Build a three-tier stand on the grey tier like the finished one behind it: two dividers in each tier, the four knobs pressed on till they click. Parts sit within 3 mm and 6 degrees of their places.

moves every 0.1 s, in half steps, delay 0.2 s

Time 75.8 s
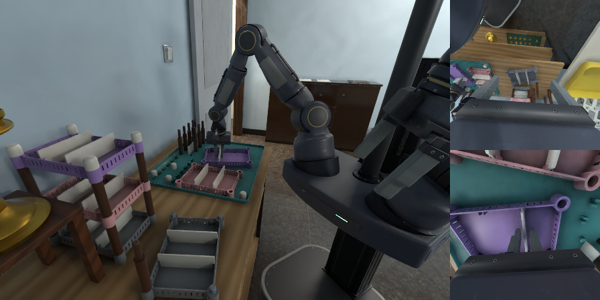C526 R492620479501599513400500504017e523493451 L558545322461591512472500404110e657480327

R477430521502478500500
R458426538502454502500
R439428555504430502500
R429434563506418502500
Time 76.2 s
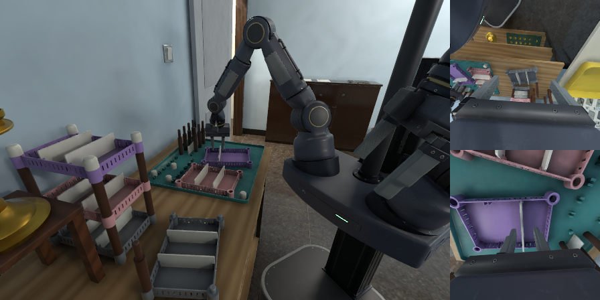C526 R489608482499599514400500491036e532487453 L558545322461591512472500404110e657480327

R431444559506416502500
R429448559504420504500
R425450564504424504500
R433464557502442504500
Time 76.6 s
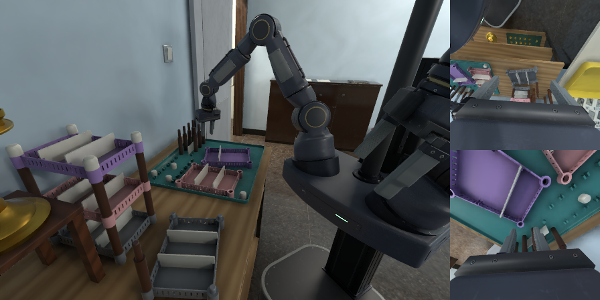C526 R473594495488598514424500436036e534488460 L558545322461591512472500404110e657480327

R450484542500468504500
R469500526502484502500
R490508508
R500506502
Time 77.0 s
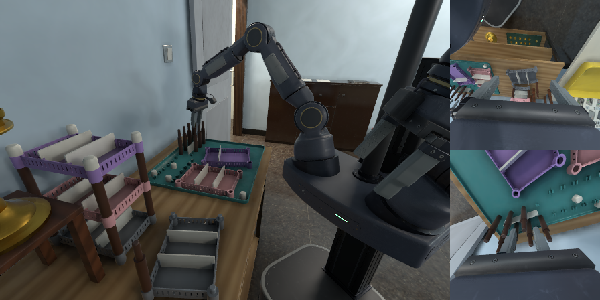C526 R460588507482598510451500413036e529494466 L558545322461591512472500404110e657480327

hold
hold
R502514498
R502532498
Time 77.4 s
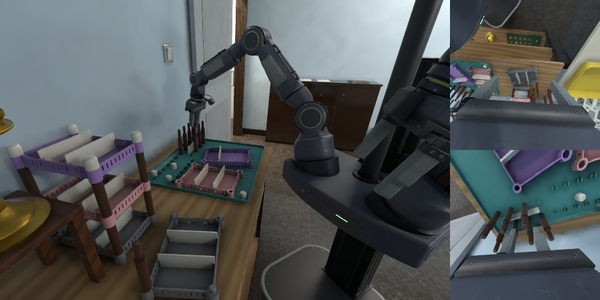C526 R459589507482598510452500412036e528495466 L558545322461591512472500404110e657480327

R504544498
R504548500
R502538500
R502526500498502500464
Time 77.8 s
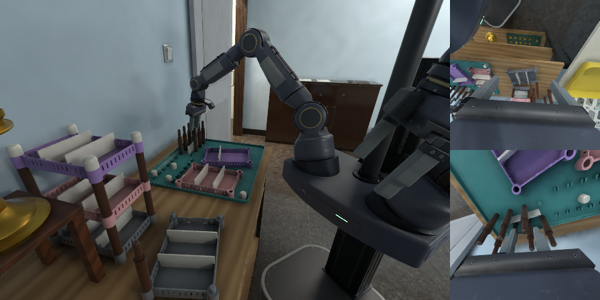C526 R459597507482598510452500412036e525498467 L558545322461591512472500404110e657480327

R502510500
hold
hold
hold
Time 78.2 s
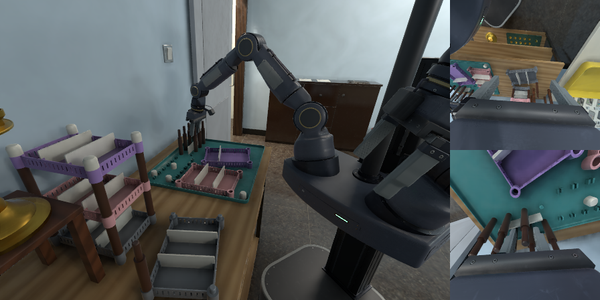C526 R459602507482598510451500413036e524500468 L558545322461591512472500404110e657480327

hold
hold
hold
R502474500
R504454496
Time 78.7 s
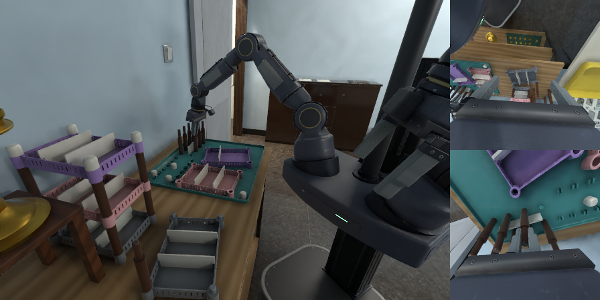C526 R459602507482598510451500413013e524500468 L558545322461591512472500404110e657480327

R505448482
R510454461500498500500
R514462425500494500500
R521470389500490500500
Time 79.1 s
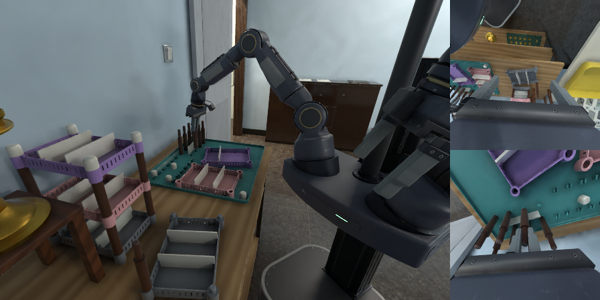C526 R459594505482598510452500412013e529494465 L558545322461591512472500404110e657480327

R524476373500486500500
R526478367500484500500
R524482365500482500500
R525484361500480500500
